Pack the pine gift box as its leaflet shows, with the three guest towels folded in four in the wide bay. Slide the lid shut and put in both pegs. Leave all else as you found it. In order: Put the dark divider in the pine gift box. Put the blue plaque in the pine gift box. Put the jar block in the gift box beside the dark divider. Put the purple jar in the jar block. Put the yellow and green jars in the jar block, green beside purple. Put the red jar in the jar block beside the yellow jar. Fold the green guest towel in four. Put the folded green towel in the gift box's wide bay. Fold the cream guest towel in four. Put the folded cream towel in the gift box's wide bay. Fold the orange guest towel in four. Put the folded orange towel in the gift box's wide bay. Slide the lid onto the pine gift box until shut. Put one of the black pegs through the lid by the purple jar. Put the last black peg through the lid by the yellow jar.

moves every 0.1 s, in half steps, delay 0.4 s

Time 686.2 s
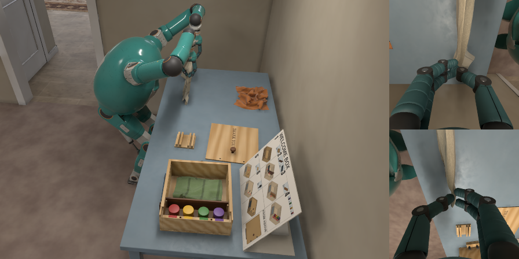C540 R498727645501600501599500487000t500492644i512508645m488508645e479676572 L507725699501600499401501513000t500500643i512499644m488499644e508680773

R534530493 L534528495
R534528495 L534528495
R534528495 L534530497
R534528495 L534530495
R534530495498500500500 L534530495
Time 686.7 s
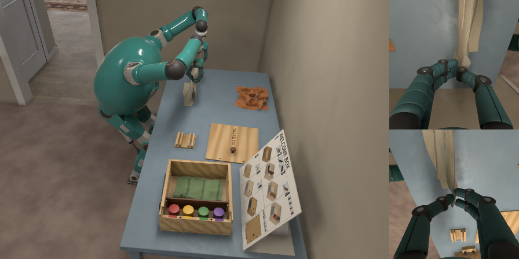C540 R508736644501600501599499487000t500492644i512508645m488508645e483681572 L517733698501600499401501513000t500500643i512499644m488499644e511684773

R534528495 L534530495500502500500
R534528495 L534530495
R534528493 L532528495
R534530493 L532528495
R534528495 L534530495e507510491
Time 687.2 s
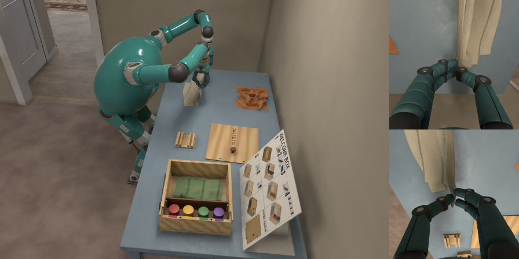C540 R516743643500600500599500487000t500492644i512508645m488508645e486685574 L525741697501600499401501513000t500500643i512499644m488499644e514689771

R534528495 L534530495
R534528495 L534528495
R534530495 L534530495
R534530495e509508507 L534530497
R534528495e509510507 L534528495
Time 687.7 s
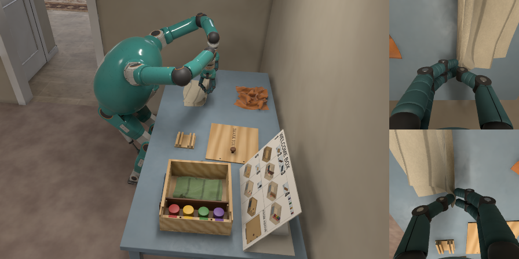C540 R526751641500600500599500487000t500492644i512508645m488508645e490690575 L535750695501600499401501514000t500500643i512500644m488499644e517693768

R534526495e511516507 L534528495
R534528493e513520509 L534530495
R534528493e511514509 L532528495
R532526495 L530526498
R530520496 L530522498
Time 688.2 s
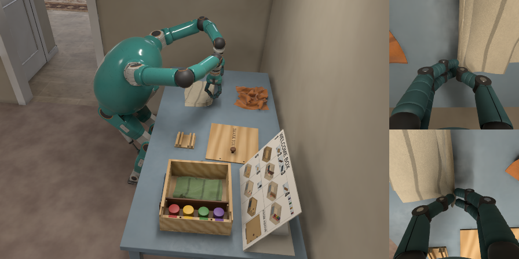C540 R536759640500600500599500487000t500492644i512508645m488508645e493694578 L545757694501600499401501514000t500500643i512500644m488499644e520698765

R526518496 L528520496
R524514496 L526514496
R524512496 L524512498m500511495
R524510496 L524510498
R524508496 L524508498t500485491
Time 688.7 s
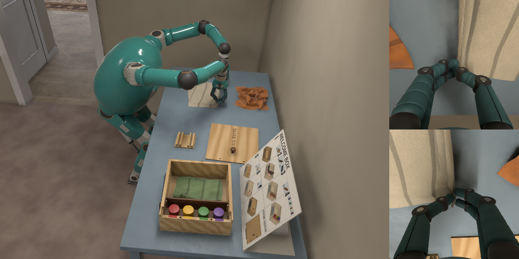C540 R544766639501600500599500487000t500492644i512508645m488508645e497698581 L553764693501600499401501514000t500500643i512501644m488499644e522702761

R524506496 L524508496
R524506496 L522508496
R520506496 L520506498
R516504497 L516504499t500485491i500510495
R512498499t500511494i500491496m500491496 L512500499t500491495i500504498m500505497
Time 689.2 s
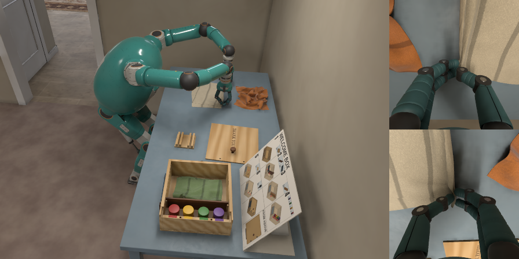C540 R551769638501600500599499487000t500492644i512508645m488508645e499701583 L560767692501600499401501514000t500500643i512501644m488499644e523704758

R508494499t500500499i500500499m500501500 L508496499t500501499i500497501m500498500
R504492500t500492501i500507501m500507501 L504492500t500515502i500485503m500486502
R504490500502500500500t500491502i500508502m500508502 L504492500t500510503i500490503m500492503
R504490500t500488503i500511502m500510502 L506490500t500520504i500481503m500483503
R504492500t500493501i500506501m500506501 L506490498t500508502i500492501m500494501
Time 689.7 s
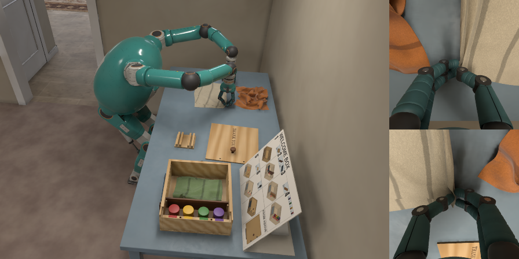C540 R555770637501600500599499487000t500492644i512508645m488508645e501703586 L564768691501600499401501514000t500501643i512501644m488499644e524706755

R504492500t500495500i500506500m500505500 L504492498t500510500i500489500m500490500
R504490500m500503500 L504492500t500502500i500498500m500498500
R504490500t500496500i500505500m500505500 L504492500t500507500i500493500m500492500
R504492500i500503500 L504492498i500495500
R504492500 L506490498m500495500
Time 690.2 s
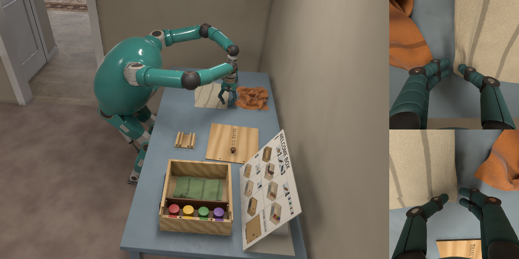C540 R557768637501600501599499487021t500480646i512518647m488518647e501702586 L566766691501600499401501514015t500517646i512485647m488485647e524705754

R504492500 L506492500
L502496500
hold
hold
hold
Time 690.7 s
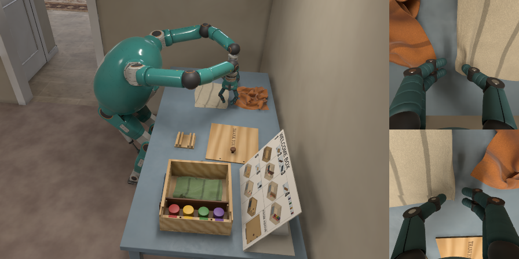C540 R558765637501600501599499487029t500476646i512523647m488523647e501701587 L567763691501600499401501514029t500524646i512478647m488477647e524704753

R498496500500496500500 L496496502500494500500
R492492501500490500500t500499500i500501500 L492492505500488500500t500499500i500501500m500501500
R486486503498484500500 L489488507500482500500
R482482503498480500500i500502500m500501500 L483486507500478500500t500498500
R480478504500474502500t500499500e491482493 L479482510500472502500i500501500m500501500
R476478504500470502500t500499500m500502500 L477480512500468502500
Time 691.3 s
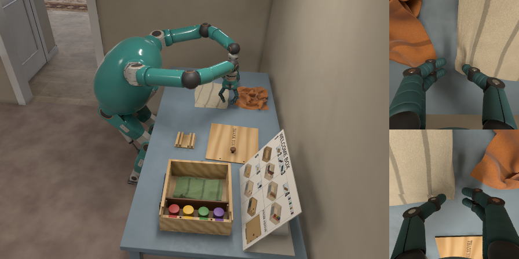C540 R558764637501600501599499489030t500476646i512523647m488523647e501701587 L566762691501600499401501511030t500524646i512477647m488477647e524704753

R476476502498470500500t500499500 L475482512500466502500t500496498i500503499m500503499e490480521
R474476504498468500500t500499500i500501500 L475488512500466502500t500499500i500501500m500501500e489478519
R473478508500468502500t500499500 L471494512502466500500t500496499i500502499m500503499e491488519
R473484510500468502500t500499500i500501500m500501500 L469500511502466500500t500500501i500501500m500502500e492494521
R473490512500468500500t500499500 L469502511500466500500t500496499i500503499m500503499
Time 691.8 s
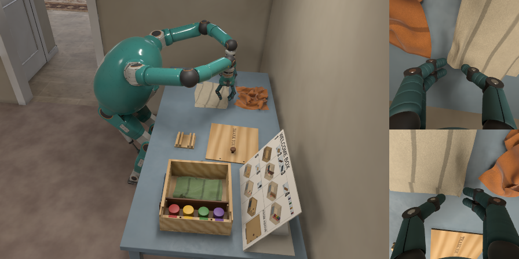C540 R552759638500600500599500513033t500475646i512525647m488524647e499698585 L561758693501600499401501486027t500522646i512478647m488478647e523701758

R473494516500470500500t500499500i500501500 L469500511500466500500t500500501i500501501m500501501
R473496518500470500500 L469502513500466500500t500497499i500501500m500501500
R471496518500468500500t500499500i500501500m500501500 L469502513500466500500t500501501i500501501
R471496518500468500500 L469502513500466500500m500501500
R473496518500468500500t500499500i500501500 L469502511500466502500t500501500i500499500m500499500
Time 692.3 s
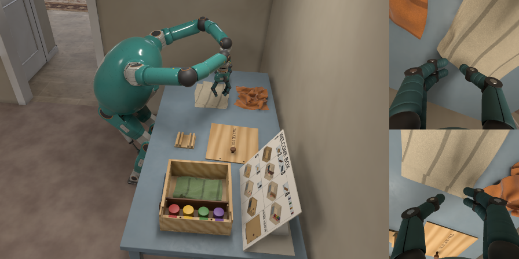C540 R545754640501600500591499542035t500473646i512525647m488526647e497695582 L553757696501600500411501455020t500518645i512481646m488482646e520697763

R473496516500470500500 L469502511500466502500i500501500m500501500
R471498516500470502500t500499500m500501500e498490502 L469500511502466500500t500499500m500499500
R471498518500468502500e500494504 L469500511502466500500t500496499i500503499m500503499
R471496518500468500500i500501500e500494504 L469502511500466500500t500498500i500502500m500502500
R473498518500468500500e500500500 L467504511500466500500t500496498i500504499m500503499
